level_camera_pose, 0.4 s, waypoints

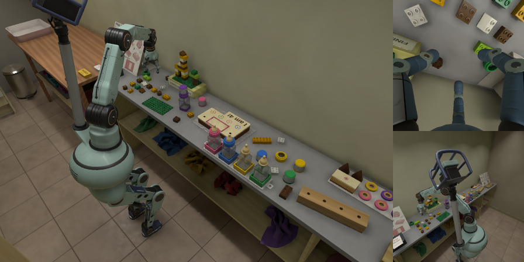R -329 883 1619, -3 99 14, -65 -13 75, 70, tips 0 -43 146, 37 21 146, -37 22 146. Base. Camera 1001, -3 67 74, 100 5 0
R418721655497599514435487575070t500500500i500500500m500500500 B500500500

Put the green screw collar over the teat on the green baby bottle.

R400738686493599514418486556070t500501500
